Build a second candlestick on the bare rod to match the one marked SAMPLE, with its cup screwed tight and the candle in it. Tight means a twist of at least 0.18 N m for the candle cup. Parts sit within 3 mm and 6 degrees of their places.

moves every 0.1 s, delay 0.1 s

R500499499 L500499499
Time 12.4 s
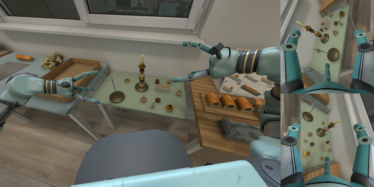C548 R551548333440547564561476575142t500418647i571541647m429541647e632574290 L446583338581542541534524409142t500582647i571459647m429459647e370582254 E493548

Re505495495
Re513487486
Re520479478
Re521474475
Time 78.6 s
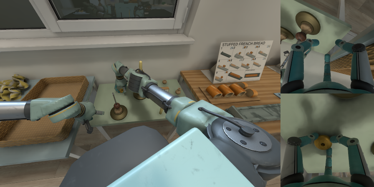C548 R467648393500600500454499411040t500465646i515508641m476521645e504571335 L442613318498590544447536424050t500533647i529483647m471484647e385534263 E471548

Rt500508498i506505503m502485498
Rt500507499i507505503m501488499
Rt500505499i506503502m501491499
R503494497500499500500t500504500i506502502m501493500e509502504
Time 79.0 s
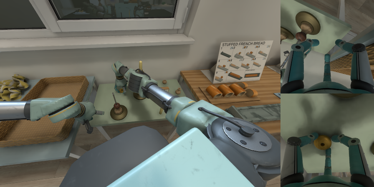C548 R467648393500600500454499411047t500464647i521513644m473519646e504571335 L442613318498590544447536424050t500533647i529483647m471484647e385534263 E471548

R503487496500498500500m501494499
R502481496500497500500i504502501
R503480495500497500500t500504499m502496499
R501480494500497500500
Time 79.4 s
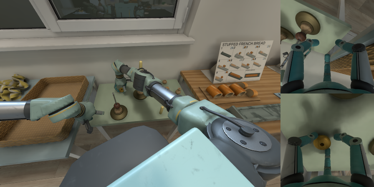C548 R467644392500600500456500410052t500463647i526515646m470519647e513571339 L442613317498590544447536424050t500533647i529483647m471484647e385534262 E471548

R501479493500496500500
R498473490500494500500t500505499i498499500m505494499
R495464484500490501500t500507498i495497499m508492497
R491458475500485501500t500508498i494497498m509491497
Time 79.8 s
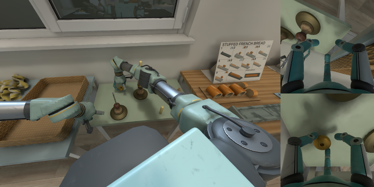C548 R466636390500600500462500408052t500463647i526515646m470519647e519569343 L442613318498590544447536424050t500533647i529483647m471484647e385534263 E471548

R488457465500481500500t500507498i497498499m507492497
R488456458500477500500t500506499i501500500m505493498
R490456455500476499500t500505499i503502501m503494499
R496453456499475500500t500504499i504502501m502494499
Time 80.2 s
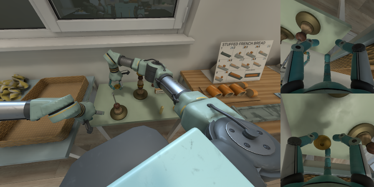C548 R462620378500600501485501401049t500464647i522513645m471519647e526562347 L442613318498590544447536424050t500533647i529483647m471484647e385534263 E471548

R500452457499475500500i503502501m502495499
R504451458499475500500t500503499i503502501
R506452458500475500500t500505499i499500500m505494498e508473504
R507454457499475500500t500507499i496498499m508491498e507475502
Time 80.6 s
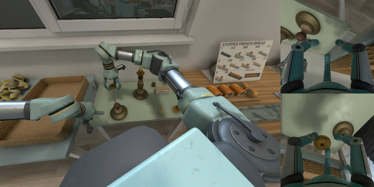C548 R462604363500600501517501401052t500463647i526515646m470519647e531551349 L442613318498590544447536424050t500533647i529483647m471484647e385534263 E471548

R506458456499476499500t500510498i493496498m511490497
R506464458499478499500i494496498
R508473463500479500500t500508498i498499499m507491497
R512483471499482500500t500506499i502501501m504491498
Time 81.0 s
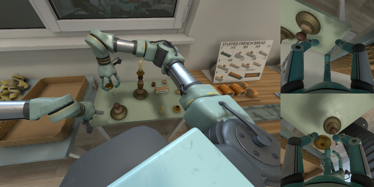C548 R464589348500600501545500411046t500464647i520512644m472519647e534543349 L442613318498590544447536424050t500533647i529483647m471484647e385534263 E471548

R516493480499484500500t500505499i505503502m502492499
R517501488499488500500t500504499m502493499
R515505494500492500500i504502501m502495499
R511505497500496500500t500504499i503502500m502495499
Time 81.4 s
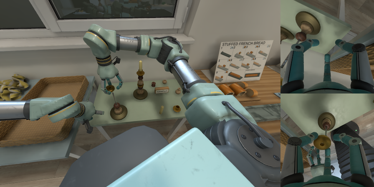C548 R469587341500600500561500421050t500463647i524514646m471519647e538542350 L442613318498590544447536424050t500533647i529483647m471484647e385534263 E471548

Rm502496499
R502500499t500503499i502501500
hold
Rt500504499i499500500m504495498
Rt500507499i496498499m508492497
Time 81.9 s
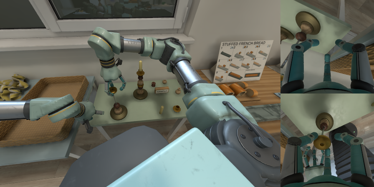C548 R471588341500600500563500422053t500463647i527515646m470519647e540542350 L442613318498590544447536423050t500533647i529483647m471484647e385534263 E471548

Rt500510498i492495498m511490496
Rm512490496
Rt500509498i496498499m509491497
Rt500507498i501501500m505491498
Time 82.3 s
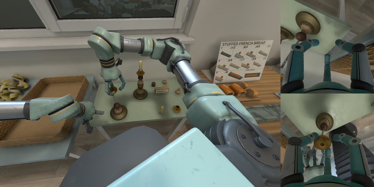C548 R471588341500600500563500422046t500464647i520511644m472520647e540542350 L442613318498590544447536424050t500533647i529483647m471484647e385534263 E471548

Rt500505498i504502501m503492498
Rt500505499i505503502m501492499
Rt500504499i505503501m501494499
Ri504502501
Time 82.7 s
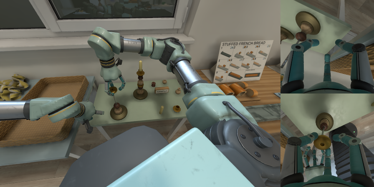C548 R471588341500600500563500422050t500463647i523514645m471519647e540542350 L442613318498590544447536424050t500533647i529483647m471484647e385534263 E471548

R500499500t500504499m502496499
Rt500506499i499499500m505494498
R500499500t500509498i494497498m510491497
Rt500510498i492496498m512489496
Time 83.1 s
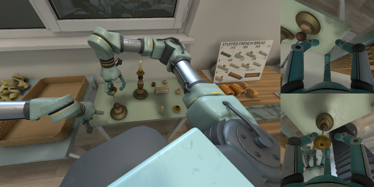C548 R471588341500600500563500422052t500464647i526515646m470519647e539542350 L442613318498590544447536424050t500533647i529483647m471484647e385534263 E471548

Rt500509498i495497498m510490497
Rt500507498i500499500m506491498
R500499499t500505499i504502502m503492499
R499502499t500504499i506503502m502493499
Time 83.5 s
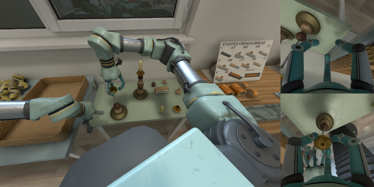C548 R471588341500600500563500422046t500464647i520511644m472519647e539542350 L442613318498590544447536424050t500533647i529483647m471484647e385534263 E471548

R498505500499500501500i505503501m501494499
R498506500m502495499
R499506499499500501500t500503499i502502500
R500506499499500501500t500504499
